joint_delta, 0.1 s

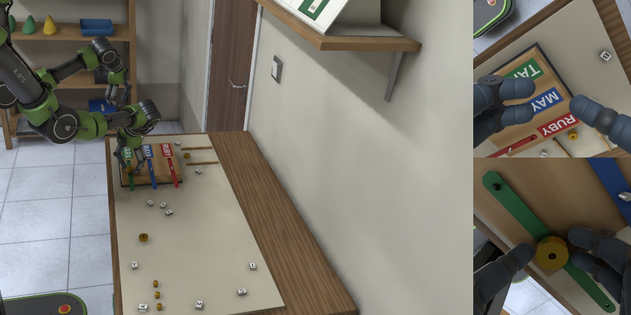R joints -38 22 60 37 -95 70, 431 132 78, 1 0 -100, 83 -56 1, 31, tips 0 -24 146, 12 22 147, -12 24 147. L joints 18 -11 124 -21 -78 -147, 413 364 216, 3 -1 -100, 61 79 1, 26, tips 0 22 129, 12 -21 131, -12 -21 131. Torso joints 837. Base. Camera 344 -1264 957, 28 82 -51, 96 -27 10

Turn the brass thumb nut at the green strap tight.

R473576380378364204501t500499500i500502500m500500499 L500500500500500500501t500501500i500500500m500500500 B500500500
